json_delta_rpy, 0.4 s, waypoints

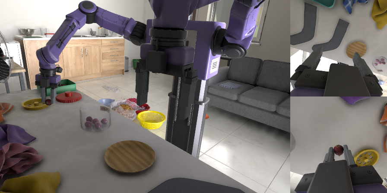R 515 -431 874, 8 -6 -100, 61 -79 10, 31. L 625 240 1074, 0 0 -100, 0 -100 0, 94. Base. Camera 963 430 1234, -77 -54 -35, -58 81 5

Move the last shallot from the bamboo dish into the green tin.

{"right": {"position": {"x": -49.6, "y": -85.1, "z": 0.0}, "rotation": {"roll": 4.1, "pitch": -1.3, "yaw": -37.0}, "grip": 0.30}, "left": {"position": {"x": 0.1, "y": 0.4, "z": -0.7}}, "base": {"forward": 0.3, "left": 0.0, "turn_left": 0.0}}
